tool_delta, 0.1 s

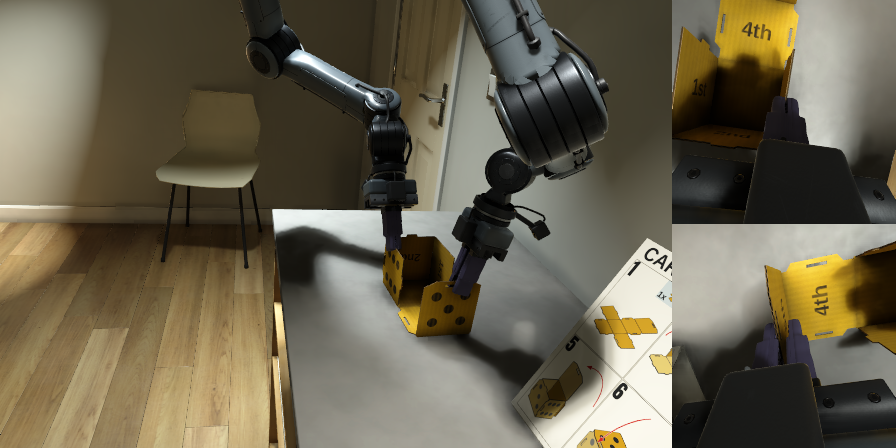R 240 449 845, -25 97 -6, -21 1 98, 11. L 142 450 994, 11 85 -52, -98 0 -21, 1. Base. Camera 551, 3 39 92, 100 -7 0

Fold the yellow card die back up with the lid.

R500500500500500500491 L498502503500500500499
